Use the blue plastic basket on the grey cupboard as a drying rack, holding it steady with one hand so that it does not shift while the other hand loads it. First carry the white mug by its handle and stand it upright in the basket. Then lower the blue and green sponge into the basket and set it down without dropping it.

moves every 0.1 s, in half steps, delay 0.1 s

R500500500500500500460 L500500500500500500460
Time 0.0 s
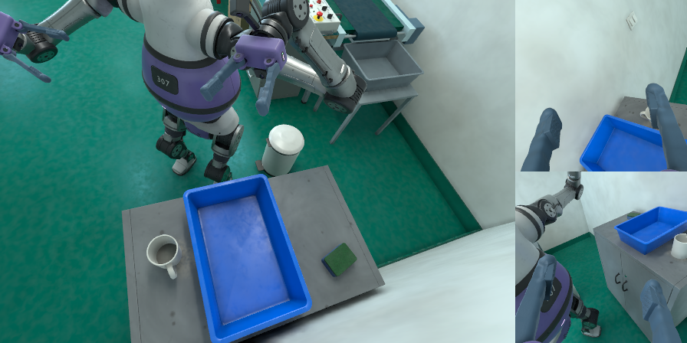C561 R392616385594531485472542413100e330658446 L500578327459524412418533548100e581619387

R507504494503502499460 L506514496500506500460
R517510488506504501460 L516536490497514501460
R527516479511508501460 L524558480496522500460
R534520474513512500475 L528576473494530499471
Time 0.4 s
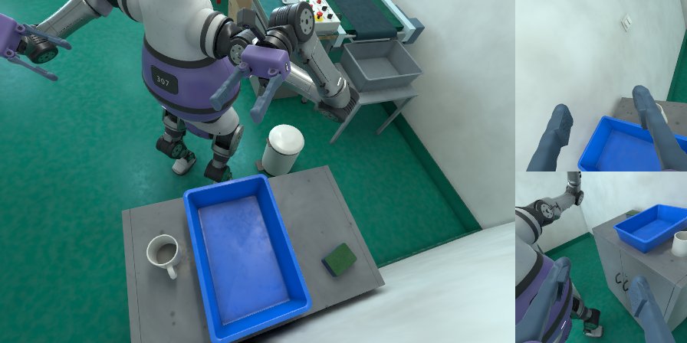C561 R395617383594532484470544415058e330658446 L502583326452523415422533553061e580628385

R537526471515512500500 L521584468495534498500
R536526468515512500500 L513586462495534496500
R536524468516514499500 L506586459494534493500
R538524469518514499500 L497584459496534489500
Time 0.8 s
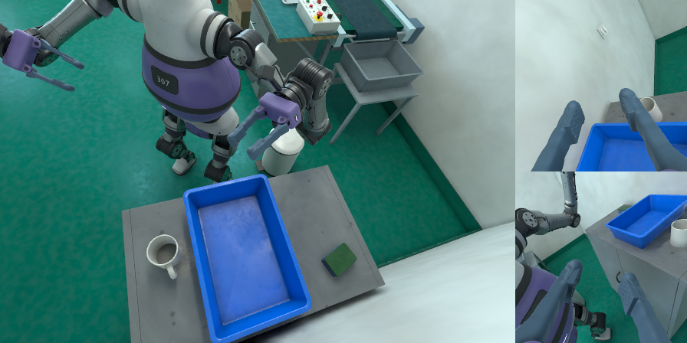C561 R403623377592534479463554424046e332659443 L506601318433521429439537570044e571658385

R540526470517514501500 L487580457495532487500
R538526469515514500500 L478578452496530485500
R538524469516512499500 L470574451498530481500
R538524469516512499500 L464568453497530479500
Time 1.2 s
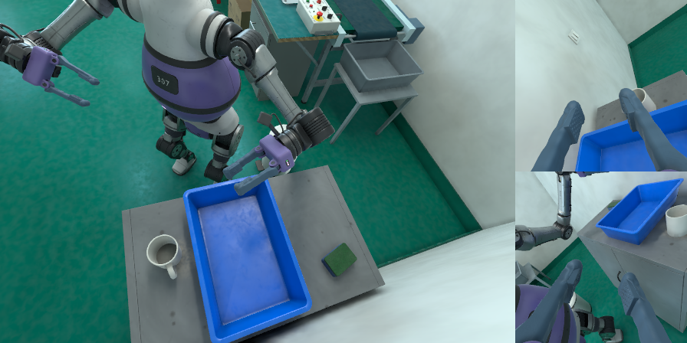C561 R412628370590536475456563436046e335659440 L503619308419527447462544581044e566666386

R538526469515514500500 L462562454496528476500
R537526471515514500500 L459558455496524476500
R537524471517514501500 L458554457496524474500
R538524469518514499500 L457550459497522472500
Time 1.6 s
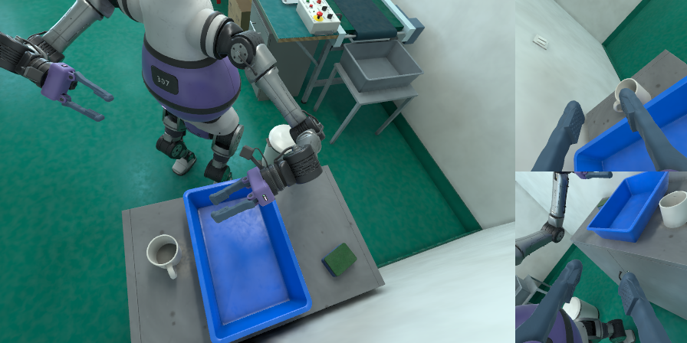C561 R420634363587540471451571449046e339659436 L494633298416540464488551585044e565659379

R538526469516514499500 L459544459497520472500
R540526470515512500500 L458542461498520471500
R538526469515512500500 L459538464498520471500
R538526469515514500500e530502477 L462536467498520471500
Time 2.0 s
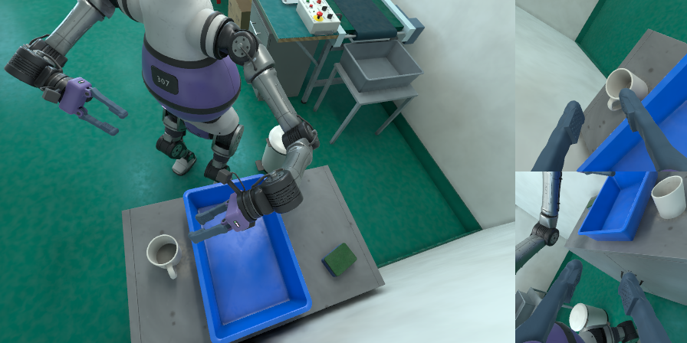C561 R429640356584544468447576464046e344658430 L484643289421557477514552584044e557653367

R537524471517514501500 L465534471497518468500
R537524471518514499500 L467530472497518468500
R537526471515514500500 L469528472499518469500
R538526469515514500500 L472528474499516469500
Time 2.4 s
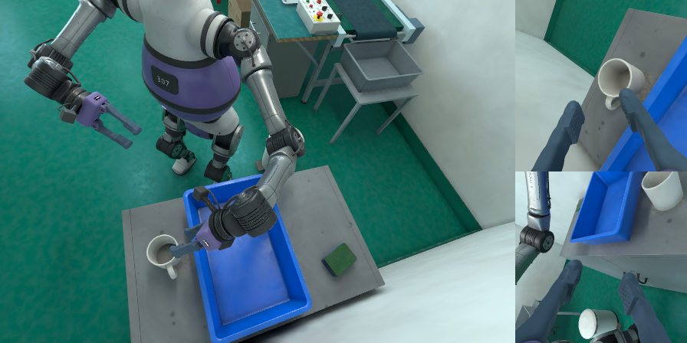C561 R438646349581548466444580480046e350658425 L476651282434574488538548579044e543648356

R538524469515512500500 L477526478496516470500
R540524470516512499500 L478524481496516470500
R540526470516514499500 L480522482499516469500
R537526471515514500500 L483522484499518469500
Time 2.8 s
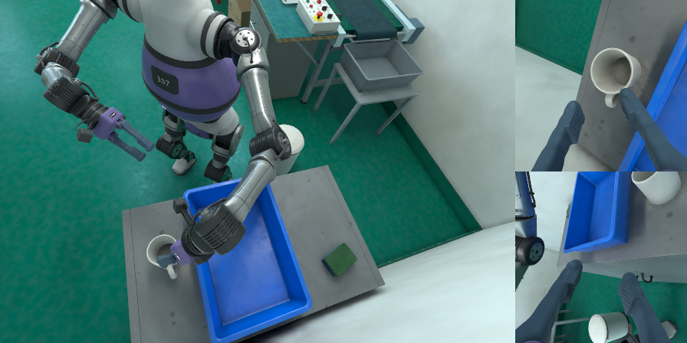C561 R446651342578552464443582496046e358656420 L471657278452587494558537572044e530641349

R537526471515514500500 L487522485499518469500
R540526470517514501500 L491520487499516469500
R540528470517512501500 L492518488497516468500
R537528471515512500500 L496518489497518468500
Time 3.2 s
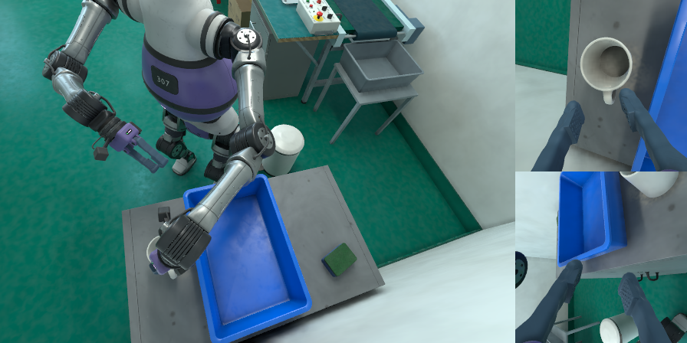C561 R455657335574557464443581512046e367654415 L468661274473596499575522563044e516633345

R534528474513512500500 L497516492500516471500
R531526479512512499500 L499514493500514476500
R525524483509508500500 L500510496498512479500
R518522489506506501500 L502508496499508482500
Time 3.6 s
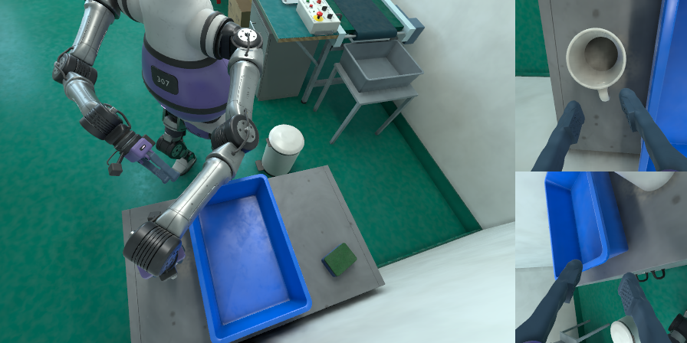C561 R462663330571560464445580525046e376653411 L468665273493600500585506553044e504626345

R511514494 L501504498501506489500
hold
hold
R503502499 L501504498
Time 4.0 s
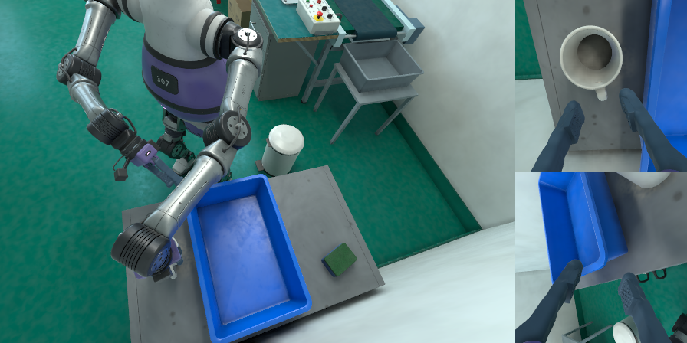C561 R464666329570561464445579528046e379653411 L468665273500600500587500550044e499624345

R516516490 L501520498
R532530482 L500538496500502500500
R539534478 L502554495500504500500
R535532481 L502560496
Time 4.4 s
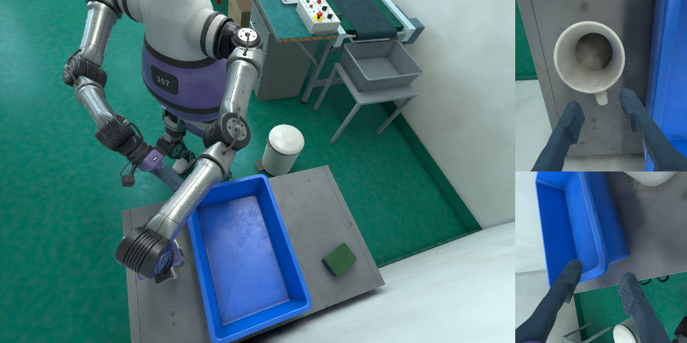C561 R469670326570561464445579528046e384653410 L468671272500600500587500549044e499626345

R526524486 L501554498
R519516491 L499544497
R511508494 L500532500500502500500
L500520500
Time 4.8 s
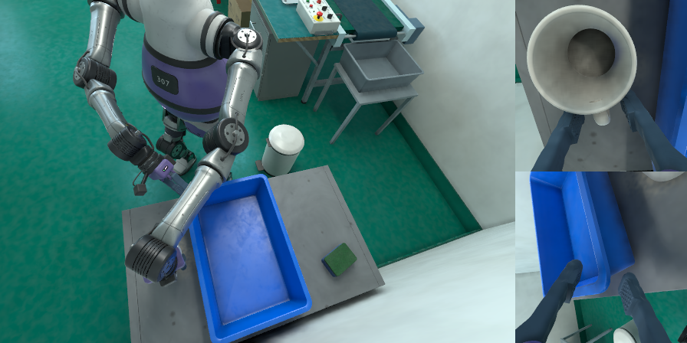C561 R475675323570561464445579528046e392652409 L468683271500600501588500548044e498631345

L500510500
hold
hold
hold
R500500500502500501462 L500500500500500500460
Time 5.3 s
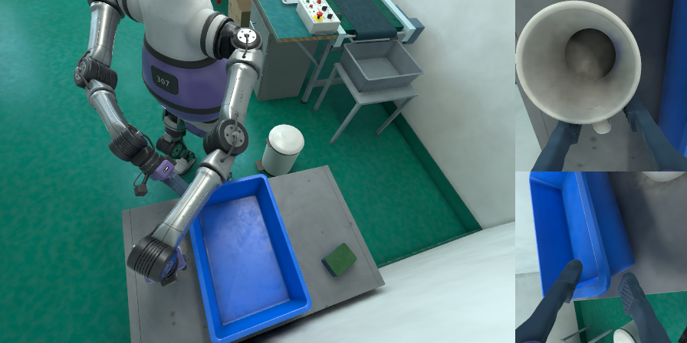C561 R475675323570561464445579528046e392652409 L468684272500600500588500547044e498632346

L500500500500500500460
R500500500500500500500 L500500500500500500460
L500500500500500500460
L500500500500500500477
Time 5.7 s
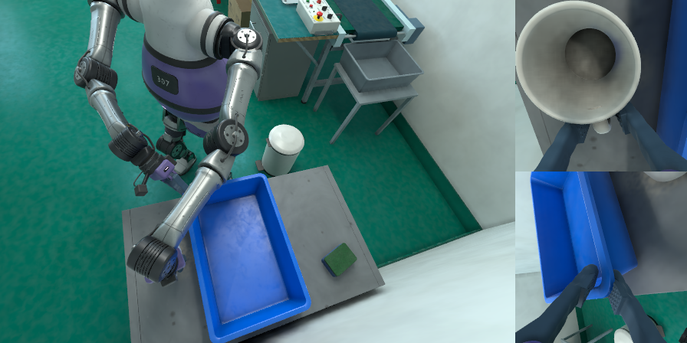C561 R475675323570561464445579528010e393652409 L468684272500600500588500547010e498632346

hold
hold
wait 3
L501490498
L501478498
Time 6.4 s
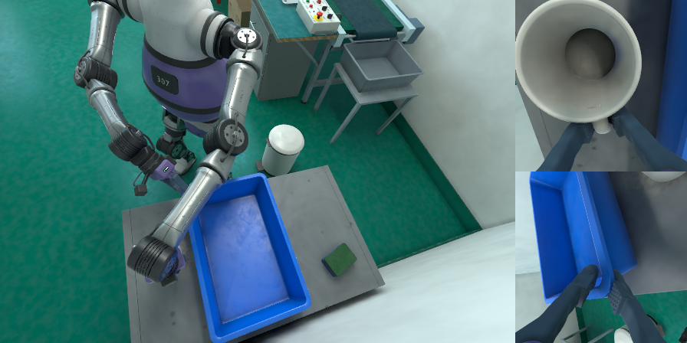C561 R475675323570561464445579528010e392651409 L468684272500600501588500548004e498632346

L500460500
L500446500
L500440500
L499446502
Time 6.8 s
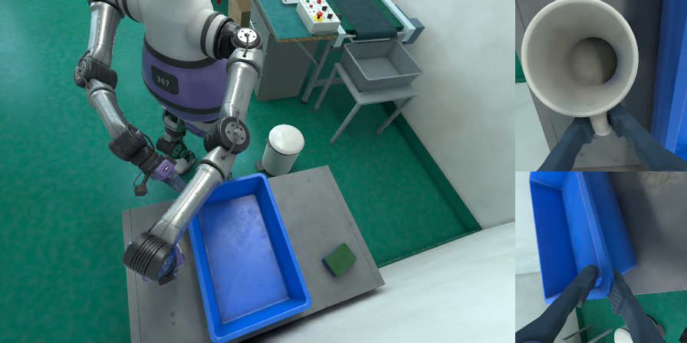C561 R475675323570562464445579528010e392651409 L468677271500600500588500547001e499629345

L500466500
L500488500500500500500
hold
hold
